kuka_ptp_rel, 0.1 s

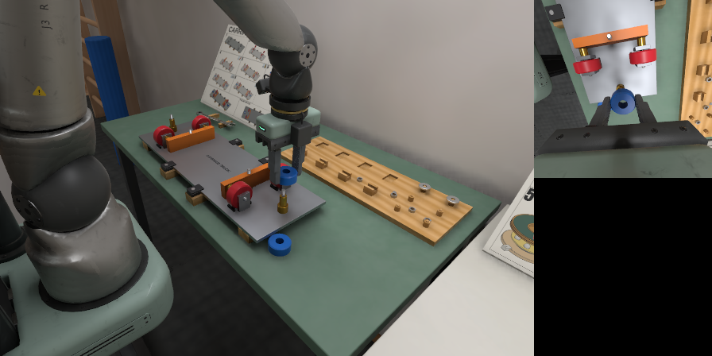R joints 61 8 52 129 -8 47 -91, 389 -76 88, 0 0 -100, 100 -5 0, 43. Torso joints 476. Base. Camera 27 -465 423, 53 65 -55, 78 -62 1

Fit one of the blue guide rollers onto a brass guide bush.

PTP_REL {A1 -0.13, A2 0.23, A3 -0.16, A4 0.74, A5 -0.32, A6 -1.09, A7 0.06}
GRIP(34.0)
